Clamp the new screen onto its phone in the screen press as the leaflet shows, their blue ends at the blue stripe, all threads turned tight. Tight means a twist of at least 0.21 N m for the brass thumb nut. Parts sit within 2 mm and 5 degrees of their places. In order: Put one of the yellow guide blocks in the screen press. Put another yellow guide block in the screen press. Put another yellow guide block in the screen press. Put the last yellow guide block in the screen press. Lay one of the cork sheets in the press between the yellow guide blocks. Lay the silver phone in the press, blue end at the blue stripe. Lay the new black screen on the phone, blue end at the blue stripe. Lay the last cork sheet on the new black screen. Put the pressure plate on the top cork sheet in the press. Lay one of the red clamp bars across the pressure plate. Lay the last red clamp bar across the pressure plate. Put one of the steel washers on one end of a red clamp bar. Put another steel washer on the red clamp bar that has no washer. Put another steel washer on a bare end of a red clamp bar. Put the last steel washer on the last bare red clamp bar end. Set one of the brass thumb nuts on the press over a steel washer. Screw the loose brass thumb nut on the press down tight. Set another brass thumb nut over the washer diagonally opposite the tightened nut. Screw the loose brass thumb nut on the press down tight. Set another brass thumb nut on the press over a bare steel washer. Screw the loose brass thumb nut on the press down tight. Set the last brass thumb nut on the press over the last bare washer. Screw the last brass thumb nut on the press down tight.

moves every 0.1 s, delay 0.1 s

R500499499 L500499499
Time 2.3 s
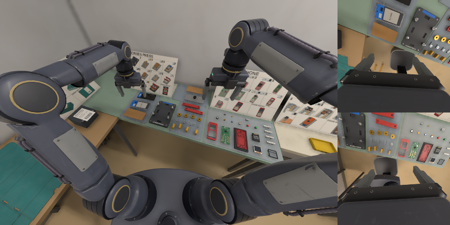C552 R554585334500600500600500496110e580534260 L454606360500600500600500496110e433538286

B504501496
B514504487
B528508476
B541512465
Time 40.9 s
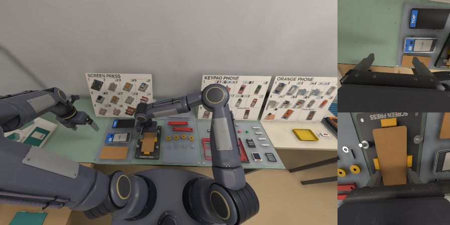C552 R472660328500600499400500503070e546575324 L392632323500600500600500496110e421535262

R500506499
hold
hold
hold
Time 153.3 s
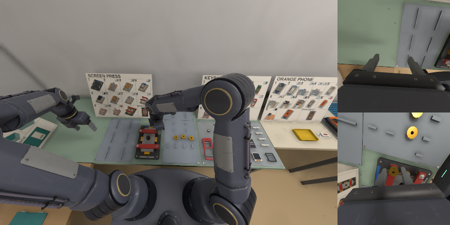C552 R488649332500600500534500406040e540543293 L392633323500600499600500496082e421535262

R539494489500483500500
R544498488500480500500
R543504489500481500500
R537511490500484500500
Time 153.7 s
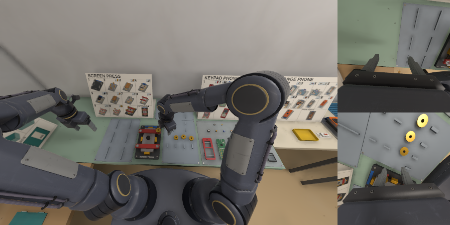C552 R504648328500600501557501418040e553539289 L392633323500600499600500496082e420535262

R526516493499489500500
R514517496500494499500
R505513498500498499500
hold
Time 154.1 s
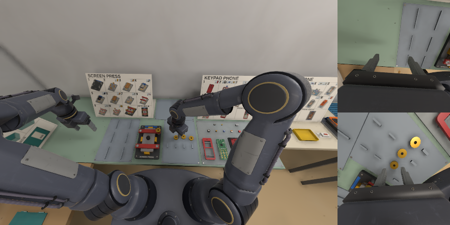C552 R513654326500600500568500427040e555540291 L392633323500600499600500496082e420535262

R501501499
hold
hold
R500500500500491500500
R501501500500481500500
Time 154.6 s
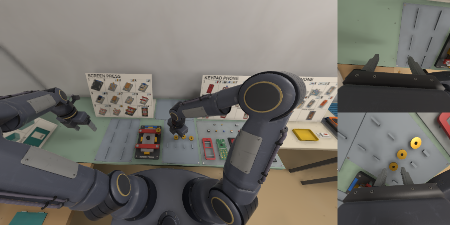C552 R514655326500600500568500427040e555540291 L392633323500600499600500496082e420535262

R501502499500473501500
R501502499500468501500
R501502499500466500500
R501502499500466500500
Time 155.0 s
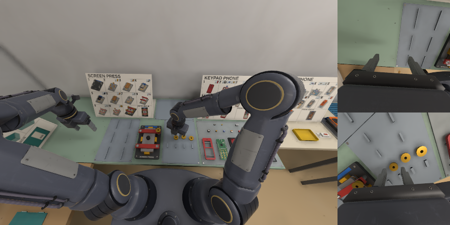C552 R514656326500600500590500456040e558541293 L392633323500600499600500496082e420535262

R500502499500465500500e510507509
R501502499500466500500
R501502499500466500500
R500503499500465500500
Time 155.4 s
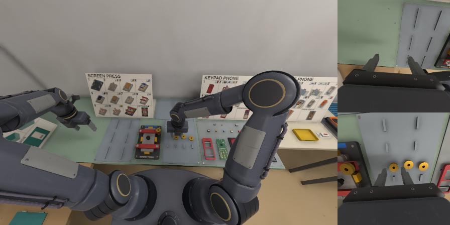C552 R514657326500600500600500505040e562544296 L392633323500600499600500496082e420535262

R501503499500465500500
R501503500500468500500
R501504499500474500500
R500505499500480500500
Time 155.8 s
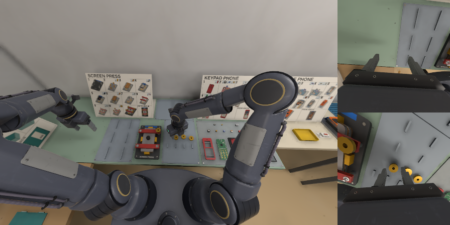C552 R514659326500600499585500553040e565547300 L392633323500600499600500496082e420535262

R500507499500489500500
R501509499
R501510499
R501508499501500500500
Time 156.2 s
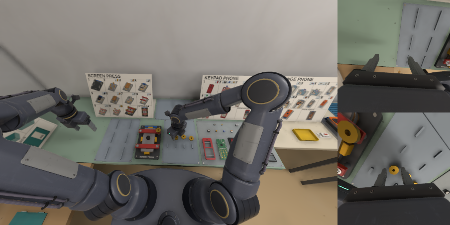C552 R514662326500600499573500568040e565549302 L392633323500600499600500496082e420535262

R501505499
hold
hold
hold
